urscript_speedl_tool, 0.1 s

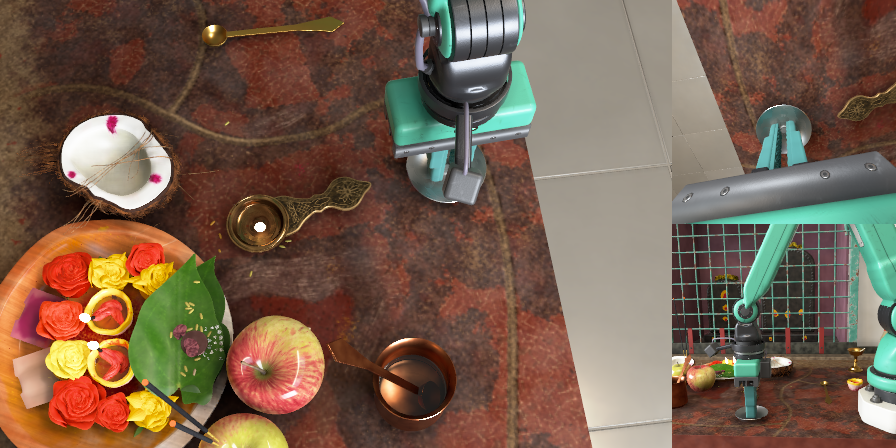R 85 731 369, 0 100 0, -99 0 -17, 9. Camera 748, -2 92 39, 100 2 0

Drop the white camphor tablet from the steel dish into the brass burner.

speedl(in_tool([0.000, 0.030, -0.071, 0.00, 0.00, 0.17]), a=5)
rq_move(235)
